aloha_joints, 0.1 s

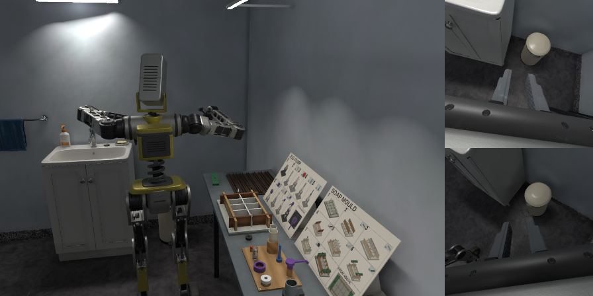R joints 35 69 -21 105 -90 71 -20, 493 -320 1052, 48 43 -77, 67 -74 0, 25. L joints 99 32 -103 137 -130 88 106, 396 76 1027, 64 -4 -77, -6 -100 0, 25. Torso joints 455. Base. Camera -1730 99 1620, 92 -25 -29, -26 -97 0
[1.723, 0.557, -1.799, 2.388, -2.274, 1.540, 1.842, 0.23, 0.608, 1.200, -0.371, 1.824, -1.578, 1.238, -0.350, 0.23, 0.455, 0.000, 0.000, 0.000]

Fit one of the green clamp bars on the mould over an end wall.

[1.723, 0.555, -1.798, 2.389, -2.273, 1.543, 1.845, 0.23, 0.606, 1.202, -0.369, 1.827, -1.576, 1.236, -0.349, 0.23, 0.455, -0.025, 0.000, -0.017]
